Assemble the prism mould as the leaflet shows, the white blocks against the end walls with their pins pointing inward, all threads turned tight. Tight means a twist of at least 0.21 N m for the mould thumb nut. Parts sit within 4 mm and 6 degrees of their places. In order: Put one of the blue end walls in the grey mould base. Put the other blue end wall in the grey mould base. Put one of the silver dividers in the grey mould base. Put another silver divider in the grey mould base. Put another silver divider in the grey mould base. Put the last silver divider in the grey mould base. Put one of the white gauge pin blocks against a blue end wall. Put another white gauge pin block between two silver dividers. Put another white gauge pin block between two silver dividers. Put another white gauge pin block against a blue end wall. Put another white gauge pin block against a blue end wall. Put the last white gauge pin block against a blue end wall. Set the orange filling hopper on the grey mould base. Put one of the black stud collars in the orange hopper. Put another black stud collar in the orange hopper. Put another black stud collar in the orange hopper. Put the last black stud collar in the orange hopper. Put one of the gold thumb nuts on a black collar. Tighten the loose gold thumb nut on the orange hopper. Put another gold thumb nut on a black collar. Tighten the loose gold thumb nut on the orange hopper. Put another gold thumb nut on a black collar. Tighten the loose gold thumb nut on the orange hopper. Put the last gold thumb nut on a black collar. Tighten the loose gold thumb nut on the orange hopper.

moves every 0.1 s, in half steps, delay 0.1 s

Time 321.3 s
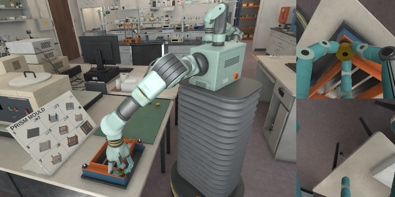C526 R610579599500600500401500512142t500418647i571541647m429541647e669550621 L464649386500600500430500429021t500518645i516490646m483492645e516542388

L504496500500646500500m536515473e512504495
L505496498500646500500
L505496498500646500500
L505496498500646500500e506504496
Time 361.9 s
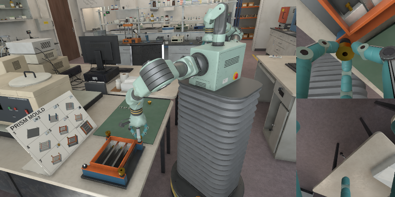C526 R610579599500600500401500512142t500418647i571541647m429541647e669550621 L480649441500600500416500554021t500518645i517490645m484493645e506546392

L503496495499644502500
L501496494499644502500
L501496494499644502500
L500496496500646500500i468524472m536512474
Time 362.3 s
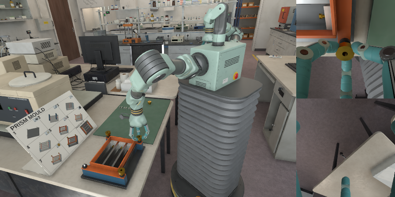C526 R610579599500600500401500512142t500418647i571541647m429541647e669550621 L480649440500600500488500599021t500519645i517490645m484493645e502540396

L500496496500646500500
L500496496500646500500e475468532
L499496497502642501500
L498496499502624501500
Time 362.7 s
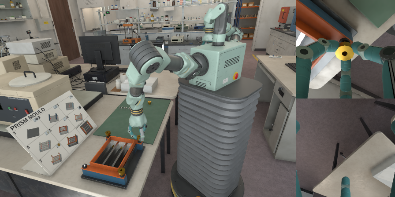C526 R610579599500600500401500512142t500418647i571541647m429541647e669550621 L481649440500600500569500572021t500518645i519491645m486492644e497534401

L498496499500600500500
L500496500499564502500
hold
Li465521472m533514475
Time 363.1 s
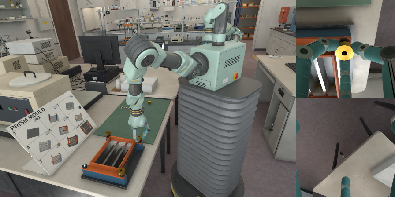C526 R610579599500600500401500512142t500418647i571541647m429541647e669550621 L480649440500600500599500516021t500518645i519492645m486491644e493530406

hold
hold
Lt500486493i480512489m519508490
L499494502500498500500t500501500i500501500m501500500
L499492502500496500500t500502500i501500500m499499500
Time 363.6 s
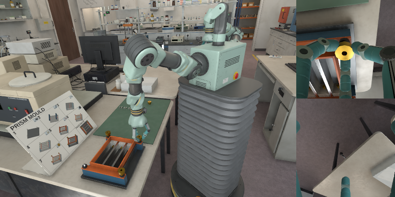C526 R610579599500600500401500512142t500418647i571541647m429541647e669550621 L480649440500600500599500512022t500519645i519491646m486491645e493529407

L502494501500488500500t500502500i502499500m498499500
L502494501500460500500t500502499i503499499m498498499
L503494499500428500500t500502499
L501494498500394500500i502499500m499498499
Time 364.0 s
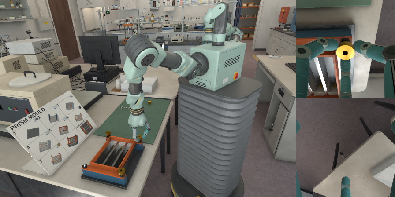C526 R610579599500600500401500512142t500418647i571541647m429541647e669550621 L480648440500600500597500525029t500523645i522490645m482489645e494529406

L504494497500372500500
L503496499500360500500e528534463
L503496499500356500500t500501501i500499501m497499501
L503498499500354500500t500502501i501498500m496499501
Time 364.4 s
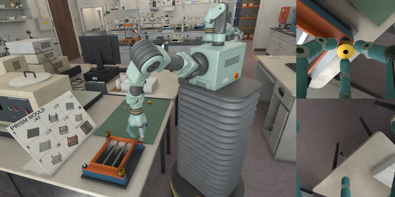C526 R610579599500600500401500512142t500418647i571541647m429541647e669550621 L480648440500600500553500585032t500524644i523489646m481488645e498533401

L503498499500354500500t500503502i501497501m496499502
L503498499500354500500m497499501e524538472
L503498499500354500500t500502501m498499501
L503498499500354500500m498499500
